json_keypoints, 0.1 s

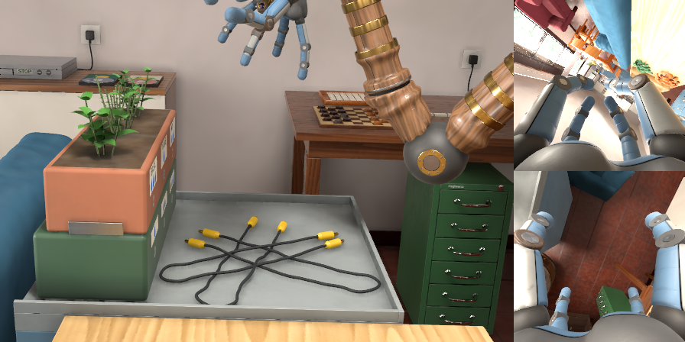R 713 -341 289, 32 -5 -95, -22 -98 -2, 195, tips 0 -110 179, 109 0 179, 0 109 179, -109 0 179. L 669 361 464, 46 81 -37, -31 -24 -92, 34, tips 0 27 179, 27 0 179, 0 -27 179, -26 0 179. Camera 495 1308 510, 13 -95 -30, -99 -14 3
{"right": {"points": [674.5, -335.3, 402.6, 736.1, -236.0, 291.5, 689.8, -446.3, 286.7], "thumb": [0.0, -109.6, 178.9], "index": [109.4, 0.0, 179.0], "middle": [0.0, 109.4, 179.0], "ring": [-109.4, 0.0, 179.0]}, "left": {"points": [614.3, 264.2, 507.7, 660.8, 354.9, 438.8, 677.4, 367.9, 488.2], "thumb": [0.0, 26.7, 179.4], "index": [26.6, 0.2, 179.1], "middle": [0.0, -26.6, 178.9], "ring": [-26.4, 0.2, 179.1]}}

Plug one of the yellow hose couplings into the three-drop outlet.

{"right": {"points": [674.4, -335.2, 402.5, 736.0, -236.0, 291.4, 689.7, -446.3, 286.6]}, "left": {"points": [619.5, 248.9, 499.6, 678.1, 326.9, 424.8, 690.9, 345.5, 473.6], "thumb": [0.0, 26.6, 179.3], "index": [26.9, 0.1, 179.2], "middle": [0.0, -27.0, 179.2], "ring": [-26.8, 0.1, 179.2]}}
